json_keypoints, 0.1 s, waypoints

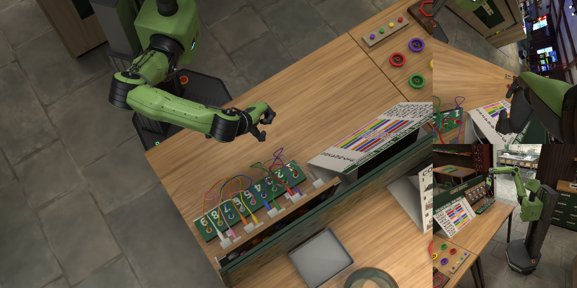R 490 -311 1144, 58 0 -82, -9 99 -7, 18, tips 17 23 107, 17 70 108, 6 44 74, -10 40 66. Base. Camera 612 -880 2512, -17 32 -93, 94 33 -6
{"arm": {"points": [420.8, -310.8, 1242.0, 491.9, -330.4, 1145.3, 488.4, -292.3, 1142.7], "thumb": [16.7, 23.5, 107.0], "index": [17.0, 69.9, 107.9], "middle": [5.9, 43.6, 74.0], "ring": [-9.8, 40.0, 65.8]}, "base": [0.0, 0.0, 0.000]}

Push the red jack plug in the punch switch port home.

{"arm": {"points": [460.7, -368.6, 1212.6, 539.3, -382.4, 1121.7, 544.0, -352.5, 1126.4], "thumb": [17.7, 28.5, 106.9], "index": [17.3, 63.7, 107.9], "middle": [6.3, 43.7, 72.8], "ring": [-9.7, 40.0, 65.9]}}
